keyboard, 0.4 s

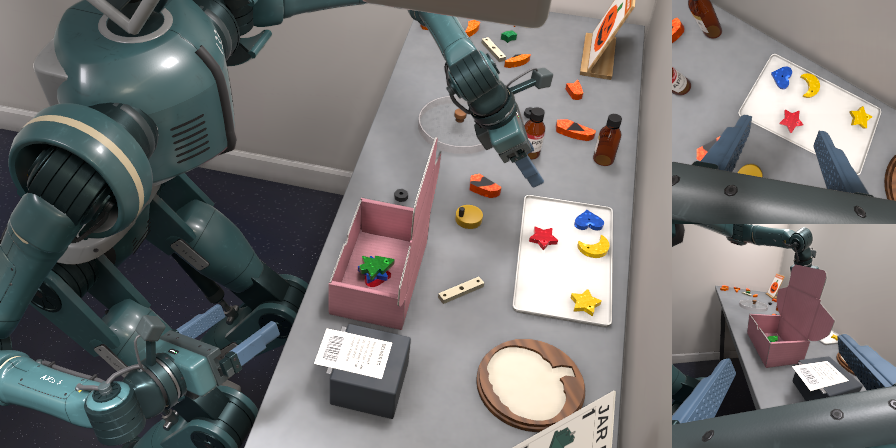R -122 963 768, 68 7 73, 68 -43 -59, 110. L 321 970 1107, 54 84 3, 5 0 -100, 68. Base. Camera 1127, 0 71 71, 100 -1 0

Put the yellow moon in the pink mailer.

L> d68 f56 s35 q2
